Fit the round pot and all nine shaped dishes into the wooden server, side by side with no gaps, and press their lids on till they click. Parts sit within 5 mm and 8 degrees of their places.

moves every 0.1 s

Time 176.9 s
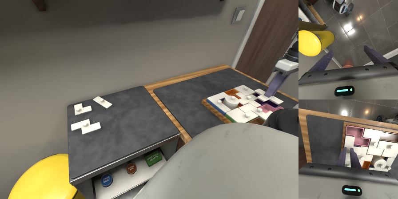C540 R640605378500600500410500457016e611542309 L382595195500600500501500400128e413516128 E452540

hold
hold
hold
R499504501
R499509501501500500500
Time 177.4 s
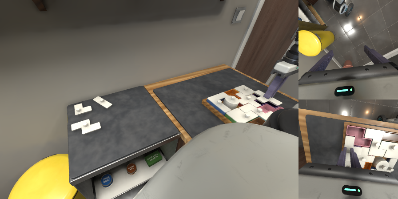C540 R640608379500600500409500458016e611543309 L382596195500600500501500400128e413516128 E452540

R499509501
R500506500
R500505500
R499505500
R500503500
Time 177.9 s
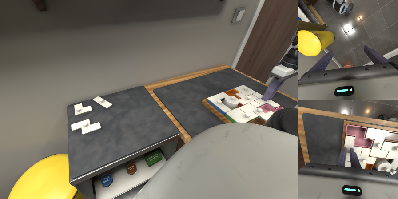C540 R640611379500600501409501458016e611544309 L382596195500600500501500400128e413516128 E452540

R500502500
hold
hold
R500508500
R500512500
R500512500
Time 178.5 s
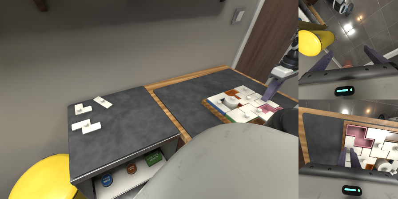C540 R640611380500600502409501458016e611544310 L382596196500600500501500400128e414516129 E452540

R500511500
R500507500
R500502500
R500501500
hold
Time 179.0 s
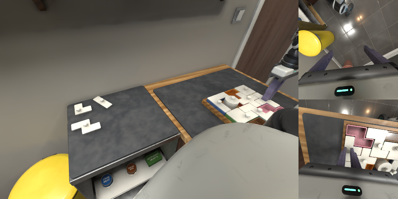C540 R640611379500600501409501458016e611544309 L382596195500600500501500400128e413516128 E452540

hold
R500501500500500500510
hold
hold
hold
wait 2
